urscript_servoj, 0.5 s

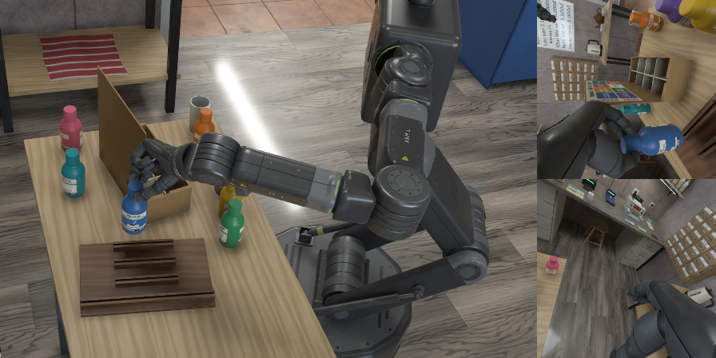R joints 118 19 -79 86 -102 96 -115, 517 -31 382, 0 0 -100, 100 0 0, 96, tips 15 -12 123, 21 106 124, 4 106 125, -13 107 122, -28 104 102. L joints 100 92 -94 96 118 -47 -91, 479 497 182, 61 22 -76, -34 94 0, 22, tips 16 -26 124, 23 -63 125, 6 -62 126, -10 -41 57, -22 -41 52. Torso joints 273. Base. Camera 238 1414 1117, 1 -73 -68, -98 -14 14
servoj([2.0618, 0.3351, -1.3763, 1.4948, -1.7799, 1.6792, -2.0131]) # right
rq_move(0) # right
set_thumb([0.015, -0.012, 0.123]) # right
set_index([0.021, 0.106, 0.124]) # right
set_middle([0.004, 0.106, 0.125]) # right
set_ring([-0.013, 0.107, 0.122]) # right
set_little([-0.028, 0.104, 0.102]) # right
servoj([1.7406, 1.6135, -1.6410, 1.6756, 2.0580, -0.8151, -1.5925]) # left
rq_move(197) # left
set_thumb([0.016, -0.026, 0.124]) # left
set_index([0.023, -0.063, 0.125]) # left
set_middle([0.006, -0.062, 0.126]) # left
set_ring([-0.010, -0.041, 0.057]) # left
set_little([-0.022, -0.041, 0.052]) # left
set_torso([0.273])
set_base([0.000, 0.000, 0.0000])

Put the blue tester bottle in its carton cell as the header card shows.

servoj([2.0623, 0.3337, -1.3767, 1.4929, -1.7805, 1.6790, -2.0136]) # right
servoj([1.7398, 1.7000, -1.6118, 2.0832, 1.6734, -0.6987, -1.0512]) # left
rq_move(236) # left
set_thumb([0.016, -0.041, 0.120]) # left
set_index([0.022, -0.057, 0.123]) # left
set_middle([0.006, -0.054, 0.123]) # left
set_ring([-0.010, -0.042, 0.056]) # left
set_little([-0.021, -0.041, 0.051]) # left
set_base([0.000, 0.000, -0.0004])
